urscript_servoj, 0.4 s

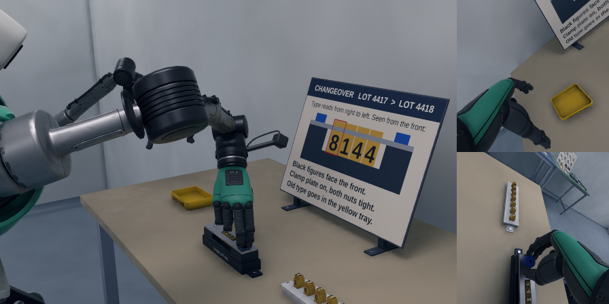R joints 118 26 -123 86 103 -105 169, 497 -204 66, 1 1 -100, -46 -89 -1, 22, tips 15 27 125, 24 64 126, 7 64 126, -10 40 66, -21 39 60. L joints 56 50 -27 113 49 -95 35, 541 251 158, 0 0 -100, -100 0 0, 96, tips 15 12 123, 23 -106 124, 6 -106 125, -10 -40 66, -21 -39 60. Torso joints 232. Base. Camera 12 -1054 511, 46 85 -27, 88 -48 -4
servoj([2.0653, 0.4598, -2.1411, 1.5045, 1.8042, -1.8295, 2.9444]) # right
rq_move(198) # right
set_thumb([0.015, 0.027, 0.125]) # right
set_index([0.024, 0.064, 0.126]) # right
set_middle([0.007, 0.064, 0.126]) # right
set_ring([-0.010, 0.040, 0.066]) # right
set_little([-0.021, 0.039, 0.060]) # right
servoj([0.9811, 0.8664, -0.4769, 1.9649, 0.8580, -1.6580, 0.6057]) # left
rq_move(0) # left
set_thumb([0.015, 0.012, 0.123]) # left
set_index([0.023, -0.106, 0.124]) # left
set_middle([0.006, -0.106, 0.125]) # left
set_ring([-0.010, -0.040, 0.066]) # left
set_little([-0.021, -0.039, 0.060]) # left
set_torso([0.232])
set_base([0.000, 0.000, 0.0000])

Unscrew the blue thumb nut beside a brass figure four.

servoj([2.1772, 0.5715, -2.1924, 1.8245, 1.4928, -1.6559, 2.5208]) # right
rq_move(246) # right
set_thumb([0.018, 0.056, 0.113]) # right
set_index([0.021, 0.047, 0.120]) # right
set_middle([0.005, 0.050, 0.119]) # right
set_ring([-0.010, 0.040, 0.062]) # right
set_little([-0.020, 0.040, 0.056]) # right
servoj([0.9883, 0.8649, -0.4761, 1.9669, 0.8595, -1.6649, 0.6067]) # left
set_ring([-0.010, -0.040, 0.067]) # left
set_torso([0.230])
set_base([0.000, 0.000, 0.0001])
